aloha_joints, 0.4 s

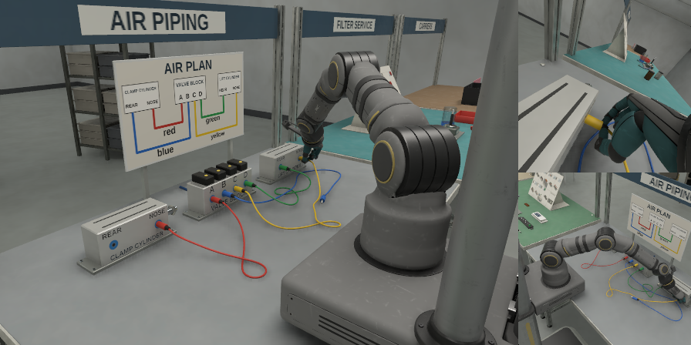R joints 40 60 -2 66 134 -23 -80, 512 -455 36, 36 -3 -93, -9 -100 -1, 0, tips 12 30 89, 16 46 92, 6 38 52. Torso joints 589. Base. Camera -101 592 450, 57 -74 -35, -79 -61 1
[0.705, 1.050, -0.039, 1.145, 2.337, -0.409, -1.401, 0.00, 0.012, 0.030, 0.089, 0.016, 0.046, 0.092, 0.006, 0.038, 0.052, 0.589, 0.000, 0.000, 0.000]

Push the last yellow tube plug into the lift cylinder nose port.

[0.702, 1.032, -0.047, 1.175, 2.328, -0.391, -1.391, 0.00, 0.016, 0.038, 0.086, 0.018, 0.036, 0.086, 0.006, 0.037, 0.053, 0.589, 0.000, 0.000, 0.000]
